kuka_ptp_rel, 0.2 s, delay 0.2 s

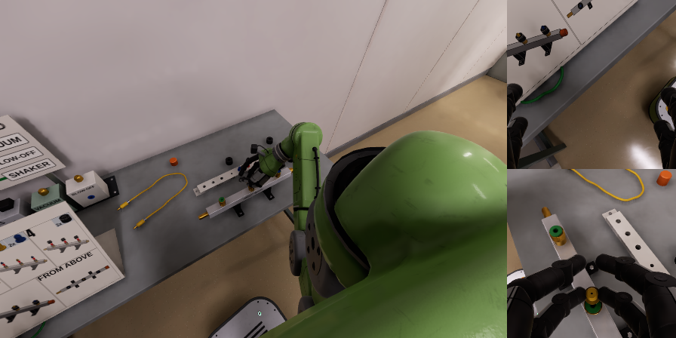R joints 40 -31 77 65 101 -142 65, 449 -284 149, 37 57 -73, 84 -54 0, 8, tips 18 -12 147, 18 12 146, -18 13 147, -18 -13 147. L joints 67 -30 69 71 100 -147 46, 347 431 109, 50 -35 -79, -73 -66 -18, 126, tips 18 74 147, 18 -74 147, -18 -74 147, -18 74 147. Torso joints 787. Base. Head -37 52. Camera 92 -45 747, 49 -37 -79, -60 -80 0

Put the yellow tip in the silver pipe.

R: PTP_REL {A1 0.16, A2 0.42, A3 -0.99, A4 -0.04, A5 -0.63, A6 0.64, A7 -1.07}
R: GRIP(8.1)
R: SET_ring({ring_x 0.0, ring_y 0.5, ring_z -1.3})
